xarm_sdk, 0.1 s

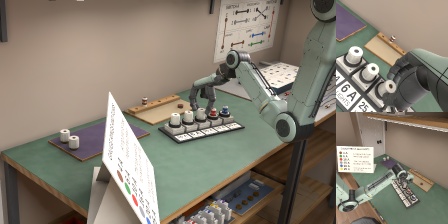R 533 -191 85, 0 -1 -100, 98 -21 0, 36, tips 20 28 148, 31 83 150, 8 84 150, -13 49 79. Base. Camera -130 1282 723, 45 -81 -38, -86 -51 8
arm.set_servo_cartesian([533.3, -191.2, 85.0, 179.9, 0.4, 77.9])
arm.set_gripper_position(266)
arm.move_thumb(19.6, 28.4, 148.3)
arm.move_index(30.8, 83.3, 150.1)
arm.move_middle(8.3, 83.9, 149.9)
arm.move_ring(-13.3, 48.8, 78.6)
base.move(0.0, 0.0, 0.0)

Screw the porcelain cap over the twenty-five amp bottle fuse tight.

arm.set_servo_cartesian([534.2, -191.5, 84.8, 179.9, -0.1, 95.2])
arm.move_thumb(19.8, 28.0, 148.4)
arm.move_index(30.8, 83.4, 150.1)
arm.move_middle(8.2, 84.2, 150.0)
arm.move_ring(-13.3, 48.9, 78.8)
